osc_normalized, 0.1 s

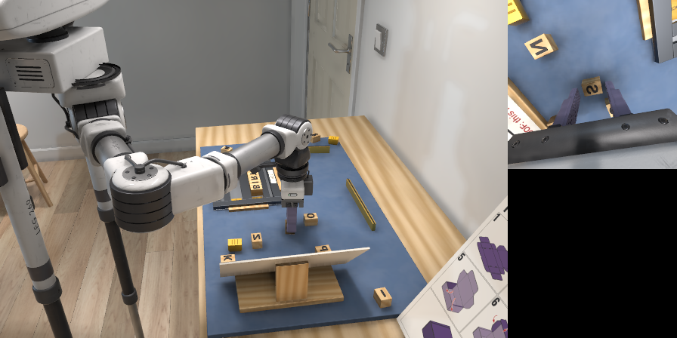R 663 13 43, 0 0 -100, -13 99 0, 43. Base. Camera 744 -839 677, -16 85 -50, 98 18 -3

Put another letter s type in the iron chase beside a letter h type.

[0.000, 0.003, -0.010, 0.000, 0.000, 0.000, 0.22, 0.000, 0.000, 0.000]
